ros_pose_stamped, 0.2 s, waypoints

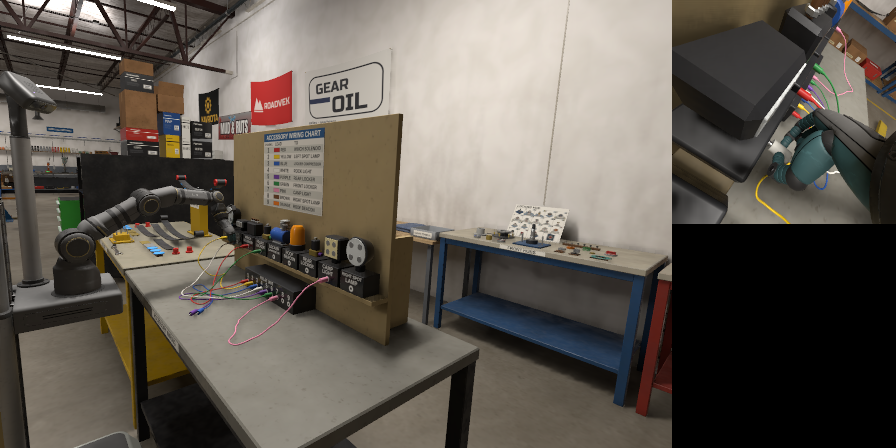R 636 54 1038, 25 21 -95, -5 -97 -23, 4, tips 15 26 91, 15 48 92, 6 38 53. Base. Camera -15 -1456 1383, 63 76 -15, 77 -64 4
pose: {position: {x: 0.6363, y: 0.0541, z: 1.0376}, orientation: {x: -0.985, y: 0.039, z: -0.121, w: 0.114}}
gripper: {position: 0.0041}
thumb: {thumb_x: 0.0151, thumb_y: 0.0263, thumb_z: 0.0906}
index: {index_x: 0.0152, index_y: 0.0483, index_z: 0.0923}
middle: {middle_x: 0.0055, middle_y: 0.0376, middle_z: 0.0525}
base: {forward: 0.0000, left: 0.0000, turn_left: 0.000}

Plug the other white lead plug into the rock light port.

pose: {position: {x: 0.6383, y: 0.0538, z: 1.0371}, orientation: {x: -0.985, y: 0.040, z: -0.121, w: 0.114}}
gripper: {position: 0.0000}
thumb: {thumb_x: 0.0161, thumb_y: 0.0343, thumb_z: 0.0868}
index: {index_x: 0.0161, index_y: 0.0410, index_z: 0.0881}
middle: {middle_x: 0.0055, middle_y: 0.0371, middle_z: 0.0532}
base: {forward: 0.0001, left: 0.0001, turn_left: 0.000}
